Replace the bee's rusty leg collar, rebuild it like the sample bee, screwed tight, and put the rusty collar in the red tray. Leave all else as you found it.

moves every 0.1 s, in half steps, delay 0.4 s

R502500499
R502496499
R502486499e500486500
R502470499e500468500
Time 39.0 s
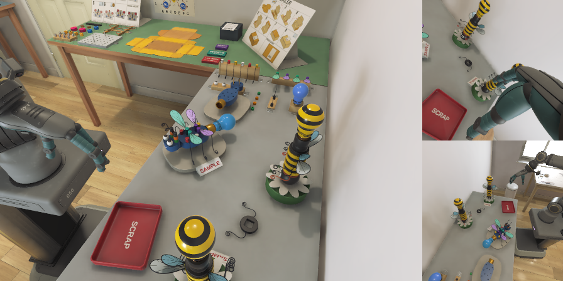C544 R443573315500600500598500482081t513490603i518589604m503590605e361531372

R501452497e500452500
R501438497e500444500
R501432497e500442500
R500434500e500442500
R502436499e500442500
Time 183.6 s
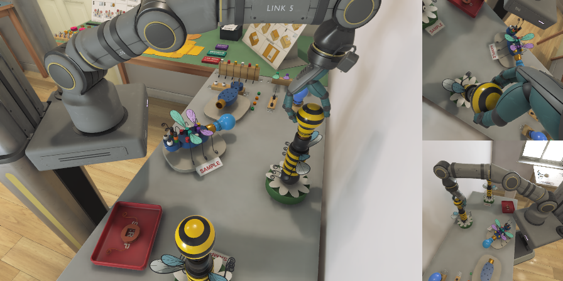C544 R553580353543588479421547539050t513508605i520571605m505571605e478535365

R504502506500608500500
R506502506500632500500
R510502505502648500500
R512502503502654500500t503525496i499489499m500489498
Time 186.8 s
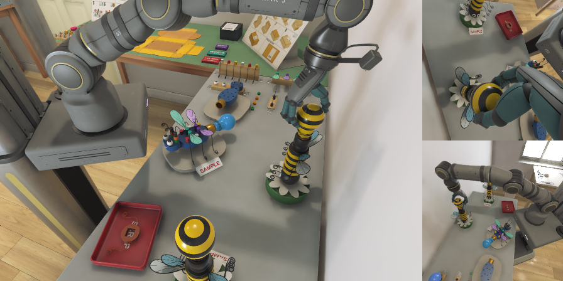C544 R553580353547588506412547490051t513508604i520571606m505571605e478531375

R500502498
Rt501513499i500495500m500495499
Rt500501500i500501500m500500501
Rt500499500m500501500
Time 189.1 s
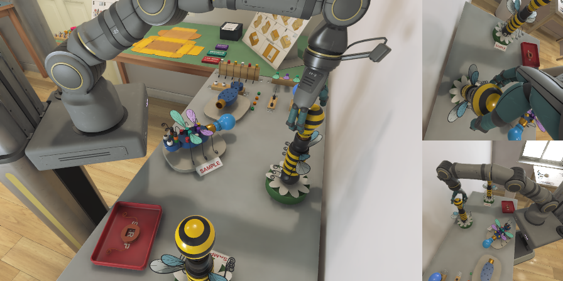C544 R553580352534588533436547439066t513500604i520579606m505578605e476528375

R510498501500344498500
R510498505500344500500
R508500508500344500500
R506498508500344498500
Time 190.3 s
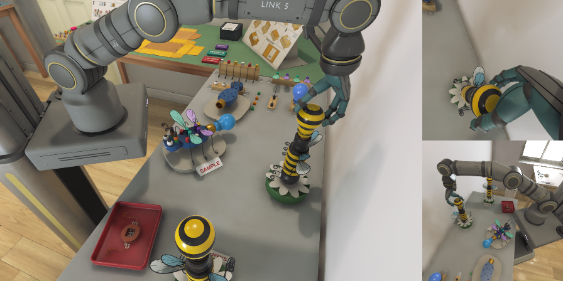C544 R554580353453588496588547507066t513500604i520579606m505578605e476531365

R490500502502344500500
R488500501502344500500
R488500499500344500500
R488498497500344500500
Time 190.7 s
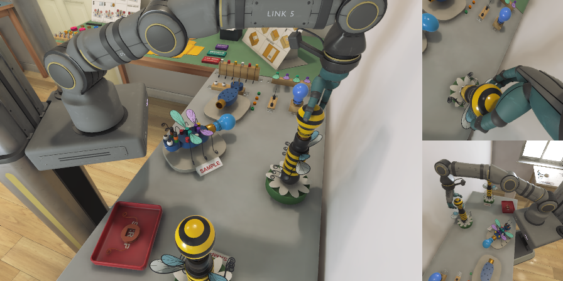C544 R553580353472588462552547571066t513500604i520579606m505578605e479537364

R490498497500352500500
R492500494500364500500
R494498496500394500500
R498500496500434500500
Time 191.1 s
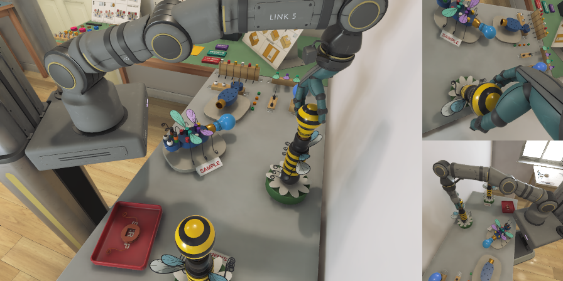C544 R553580353510588454481547586066t513500604i520579606m505578605e481540365

hold
hold
hold
hold
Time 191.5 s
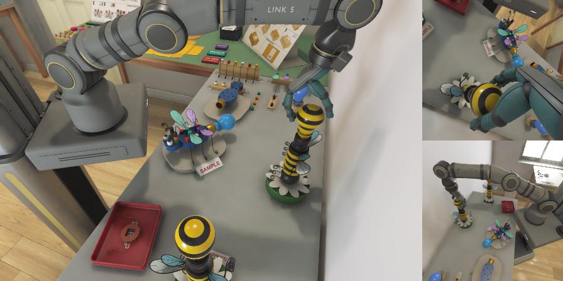C544 R553580353540588476424547545066t513500604i520579606m505578605e479536365

Rt500503500i500498500m500497500
R498500500t500509500i500493500m500492500
Rt500511500i500489500m500490500
Rt500509500i500497500m500496500
R500500500t501520498i499493500m500491499
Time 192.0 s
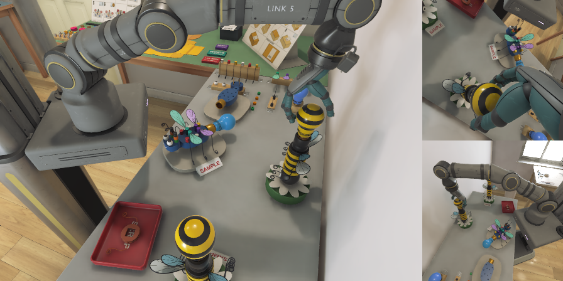C544 R553580353542588479421547539066t513500604i520579606m505578605e478535365

Rt502533494i499486499m500485497
R500502502500510500500t502535492i499484498m500484496
R500504502500526500500t503537490i499482497m500481495
R502504504500552500500
R504504504500578500500
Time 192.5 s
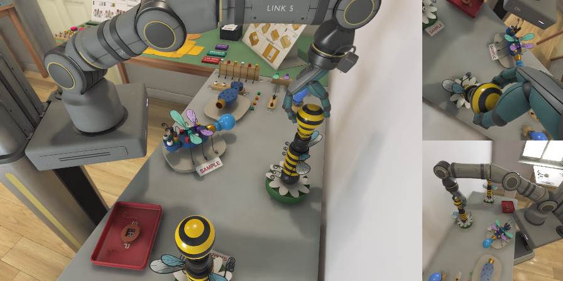C544 R553580353542588479421547539051t513508604i520572606m505571605e478535364

R506504506500606500500i498484498
R508504506502628500500t504533492i498485498m499484496
R510504505502642500500t503529494i498488499m499486497
R512504503502648500500t503525496i498490499m499488498
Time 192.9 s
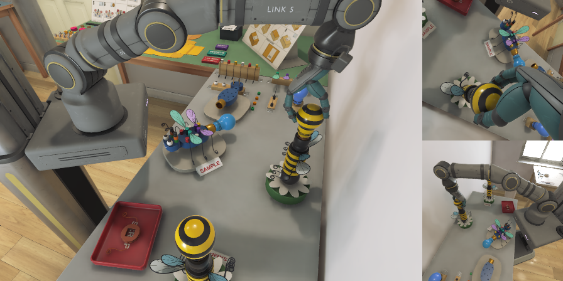C544 R553580353538588472428547551050t512508605i521570605m506570605e478535365

R512506501502652502500t503523496i499491499m500490498
R512506499502652502500t503522497i499492499
R512506497502652500500
R512504493500652500500t503526496i499490500m500489498
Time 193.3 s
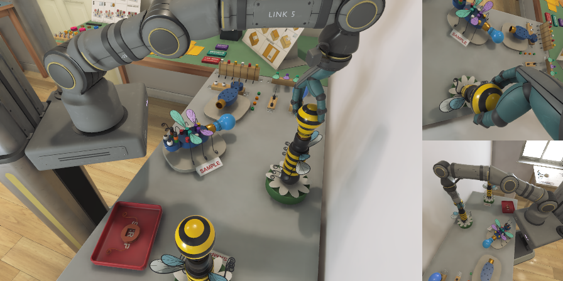C544 R553580353513588454477547585050t512507605i520570605m505570605e480538365

R510506492500652500500t503530494i499489499m500488498
R507506490500652500500t504534493i499486499m500486497
R505506490500652500500t504536491i498485498m500484496
R503506490500652500500
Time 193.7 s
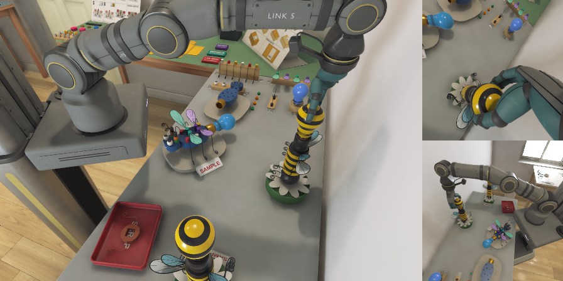C544 R553581353479588457538547579051t513507604i520570605m505570605e480538364

R501506490500652498500t504535492m500485497
R499506490500652498500t504533493i499487499
R496508490500654498500t504531494i499488499m500487498
R494508490500654500500t503528495i499490499m500488498
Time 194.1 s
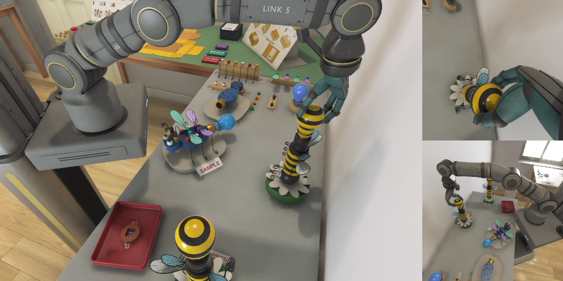C544 R553581353453588491586548517050t513507604i520570605m505570605e477533365

R494508492500652500500t503526496i499491499m500490498
R492508494500652502500t503524497
R490508497500652500500i499491500m500490499
R490508499498652502500
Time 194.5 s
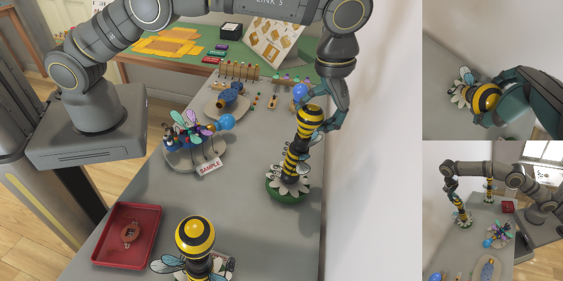C544 R553581353459588524576547455050t513507604i520570605m505570605e475528368

R490508502498652502500t503530494i499489499m500488498
R490510504498650502500t503536491i499486498m500485497
R492510506500642502500t504538490i498485498m500484496
R494510506500630502500t504539490
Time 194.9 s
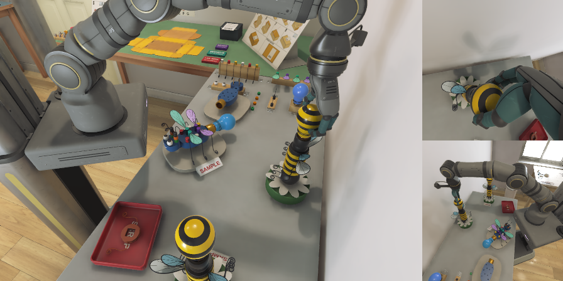C544 R553581352496588547509548413051t513506604i520570605m505570605e474526372

R496510506500610502500t503536491
R496510506500594502500t503533493i499487499m499487498
R498510504500574502500t503529495i499489499m500489498
R500510504500558502500t503526496i499492499m500490498
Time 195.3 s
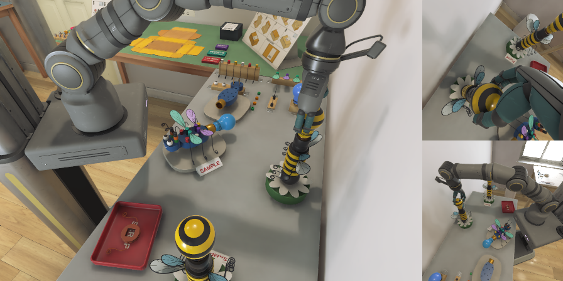C544 R553581352527588539450547427050t513507604i520569605m505569605e475527375

R500510504500538502500t503523497i499493500m500492499
R500510502t505522498i499494500
Rm499492499
Rt507528495i498491499m499490498
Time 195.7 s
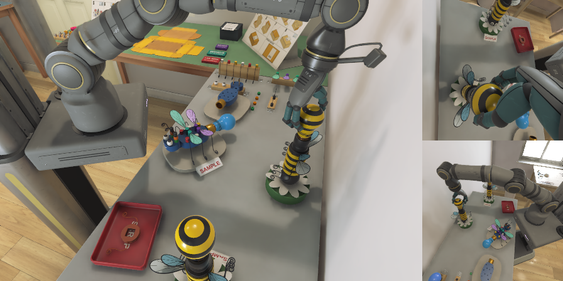C544 R552581353544588517418548468050t512506604i520569605m505569605e477529376

Rt508536492i498487498m499486497
Rt508539490i498486498m499485496
R500510500502508502500t509539490i498486498m499484497
R500510502502522502500t509538491
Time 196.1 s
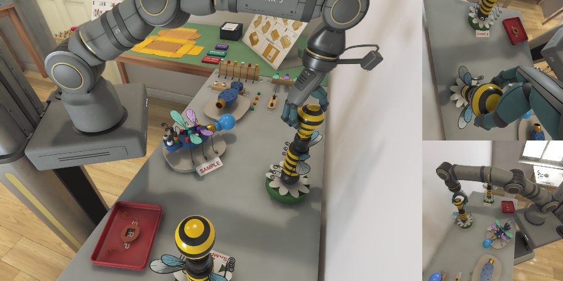C544 R552581353546588511415548478051t510506604i521569606m505569605e477530376

R500510502502534502500t509535492i497487498m500486497
R500510504500542502500t509530494i498490499m500489498
R500510502500538502500t509526496i498493499m499491498
R500510502500526502500t510522498i498494500m499493499
Rt510520498i498495500m499494499
Rt511519498i498495500
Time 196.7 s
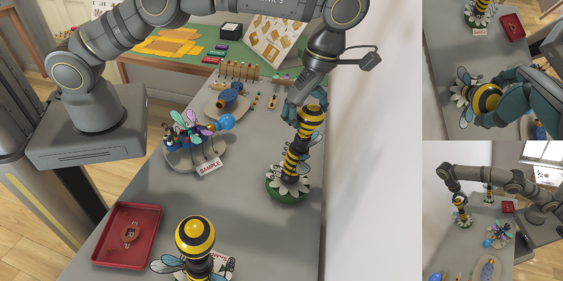C544 R552581353547588508414548485050t511506604i521569605m505569605e477530376

Rt511524497i498493499m500493499
Rt510533493i498488498m500488497
Rt510538491i498485498m500486497
Rt509539490i498485498
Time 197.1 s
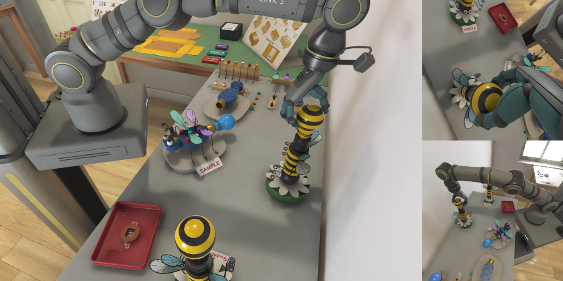C544 R553581353548588500412548498050t510506604i520569606m505569605e478531376

Rt505522497i499492499m500492498
Rt500502500i500499500m500499500
Rt500499500i500501500m500501500
Rt501499500i500502500m500502500
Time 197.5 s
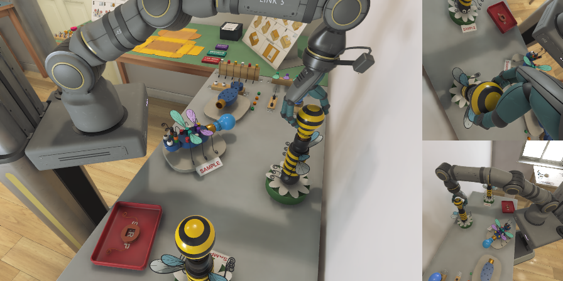C544 R553582353548588500412548498049t512507604i520569605m505568605e478531376

R500504498502502502500t501499500i500503500m500503500
Rt501499500i500504500m500504500
Rt501494500i500508500m500509500
hold
Rt501497500i500504500
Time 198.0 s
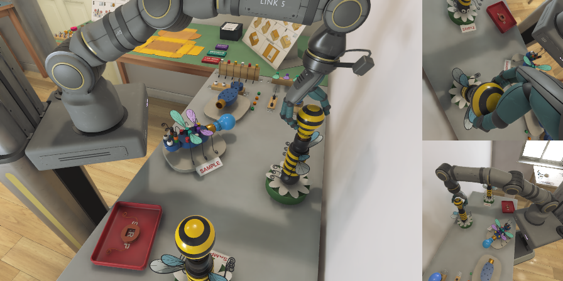C544 R553582353547588500412547499054t511503604i520570605m505569605e478531376

Rt501501500
hold
hold
R502496498500484500500
